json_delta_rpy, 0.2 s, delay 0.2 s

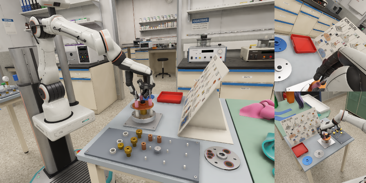R 590 199 113, 1 6 -100, 48 88 6, 17, tips 21 47 177, 33 86 178, 9 85 178, -14 57 94, -31 55 85. Base. Camera 1050 -327 373, -64 70 -33, 75 65 -7

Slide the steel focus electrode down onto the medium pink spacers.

{"arm": {"position": {"x": 0.0, "y": 0.0, "z": 26.7}, "grip": 0.12}}
